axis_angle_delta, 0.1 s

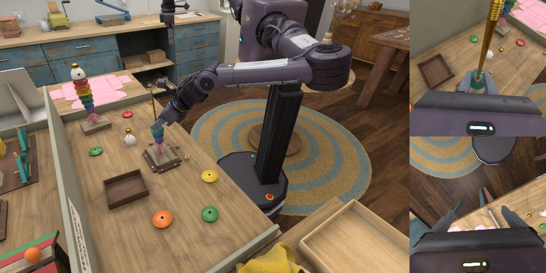R 460 -219 308, 1 -1 -100, -1 100 -1, 110. L 524 339 166, 67 -24 -71, -34 -94 0, 28. Camera 434 1018 626, -10 -78 -61, -99 12 0

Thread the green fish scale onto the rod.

right position: 0.0 0.0 0.0
left position: -0.7 0.2 0.3
